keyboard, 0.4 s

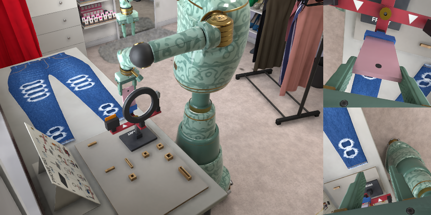R -198 684 1559, 0 100 0, 89 0 46, 41. L -193 842 1233, -10 98 15, -81 1 -58, 68. Base. Camera 1144, -1 61 79, 100 2 0

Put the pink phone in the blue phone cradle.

L> f3 s1 x6
